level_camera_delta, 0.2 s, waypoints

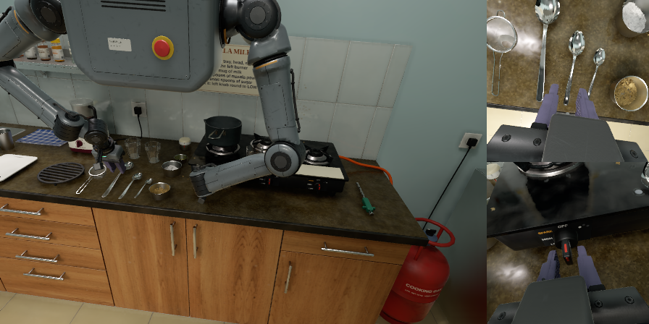R -81 627 1004, 8 58 81, 100 0 -10, 30. L -455 576 963, 6 91 42, 99 0 -13, 30. Base. Camera 693, 3 47 88, 100 -6 0

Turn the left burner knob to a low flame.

R500500500500500500480 L499500500500500500501 B500500500
